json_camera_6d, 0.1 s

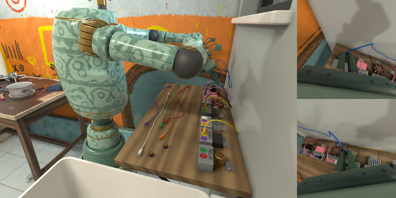R 326 -93 829, 65 65 38, 14 40 -91, 10. L 428 -223 1129, 66 72 22, -13 40 -91, 9. Base. Camera 433, 0 -92 -40
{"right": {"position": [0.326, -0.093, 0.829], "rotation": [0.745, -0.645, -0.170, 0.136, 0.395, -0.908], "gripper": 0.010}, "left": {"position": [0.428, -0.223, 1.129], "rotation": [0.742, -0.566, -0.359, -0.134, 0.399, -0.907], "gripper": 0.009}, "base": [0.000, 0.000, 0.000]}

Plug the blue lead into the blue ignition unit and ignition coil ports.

{"right": {"position": [0.344, -0.117, 0.891], "rotation": [0.739, -0.651, -0.172, 0.140, 0.399, -0.906], "gripper": 0.000}, "left": {"position": [0.427, -0.221, 1.131], "rotation": [0.741, -0.566, -0.361, -0.136, 0.400, -0.906], "gripper": 0.000}, "base": [0.000, 0.000, 0.000]}
